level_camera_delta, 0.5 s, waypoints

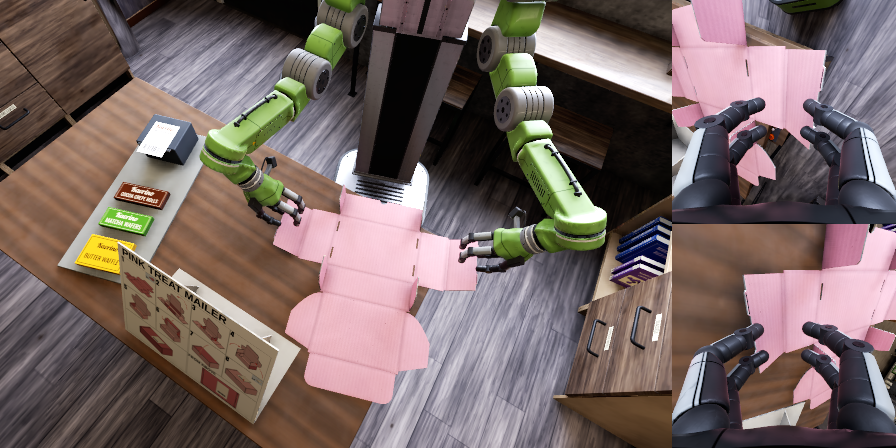R -99 797 429, 44 89 -10, 87 -46 -20, 42, tips 18 -30 147, 18 29 147, -18 29 146, -18 -27 146. L 362 797 321, -44 89 11, 87 45 -20, 42, tips 18 29 147, 18 -29 147, -18 -29 147, -18 29 147. Base. Camera 880, 3 89 46, 100 -3 0

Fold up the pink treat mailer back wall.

R473511507500500500502t501500499i500501500m500501500r500498500 L529510494500500500503t500501500i500498500m500498500r500502500 B500500500
